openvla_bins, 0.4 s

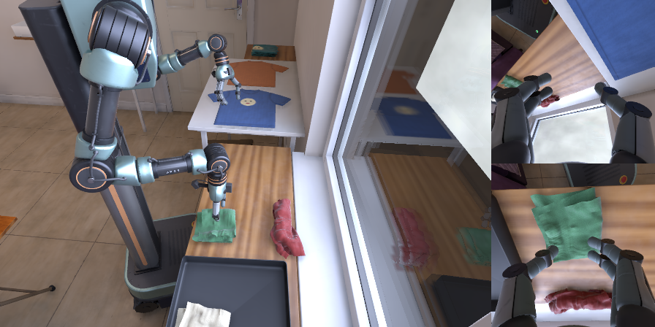R -94 162 962, -4 75 66, 7 -66 75, 44, tips 0 -31 145, 12 30 147, -12 30 147. L -66 -287 1240, 21 91 36, 72 -40 56, 65, tips 0 42 145, 12 -40 146, -12 -40 146. Base. Camera 846, 1 -75 -66

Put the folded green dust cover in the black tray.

121 109 154 127 132 124 89 128 128 128 128 128 128 128 128 128 128 128 129 128 128 128 131 128 128 128 128 128 128 128 128 128 128 128 128
